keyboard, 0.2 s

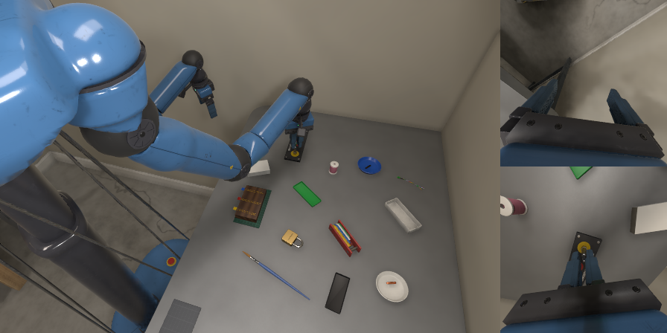R 125 767 768, 0 100 0, -98 0 -18, 13. L -214 777 1003, 8 99 9, -50 -4 87, 94. Base. Camera 834, -4 76 65, 100 5 0

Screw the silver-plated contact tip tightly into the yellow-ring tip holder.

R> q24
